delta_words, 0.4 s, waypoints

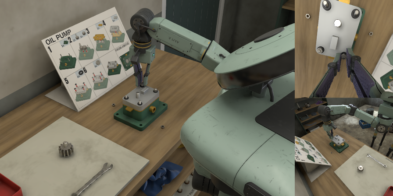R -13 735 1167, 0 100 0, -93 0 36, 12. Base. Camera 848, 1 57 82, 100 -1 0

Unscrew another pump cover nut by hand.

R away 1 ccw 51 close 12
